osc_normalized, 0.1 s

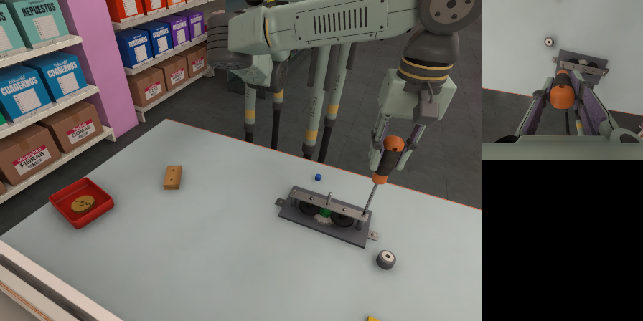R 533 428 211, 0 0 -100, 33 -94 0, 29. Base. Camera 1002 440 520, -64 -45 -63, -57 82 0

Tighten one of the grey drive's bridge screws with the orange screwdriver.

[0.002, -0.005, 0.000, 0.000, 0.001, -0.353, 1.00, 0.000, 0.000, 0.000]
